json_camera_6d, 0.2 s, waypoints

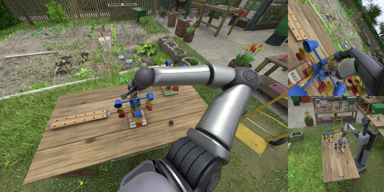R -54 -6 509, 1 66 75, -47 -66 58, 22, tips 14 24 104, 21 57 105, 5 60 105, -8 35 47. Base. Head -33 50. Camera 645, 0 -64 -77
{"arm": {"position": [-0.054, -0.006, 0.509], "rotation": [-0.881, 0.360, -0.308, -0.474, -0.660, 0.583], "gripper": 0.022, "thumb": [0.014, 0.024, 0.104], "index": [0.021, 0.057, 0.105], "middle": [0.005, 0.060, 0.105], "ring": [-0.008, 0.035, 0.047]}, "base": [0.000, 0.000, 0.000], "head": [-0.576, 0.871]}

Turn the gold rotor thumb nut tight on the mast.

{"arm": {"position": [-0.052, -0.008, 0.510], "rotation": [-0.981, -0.149, 0.127, 0.195, -0.747, 0.635], "gripper": 0.007, "thumb": [0.014, 0.039, 0.099], "index": [0.019, 0.048, 0.103], "middle": [0.005, 0.049, 0.101], "ring": [-0.008, 0.035, 0.048]}, "base": [0.000, 0.000, 0.000], "head": [-0.573, 0.871]}
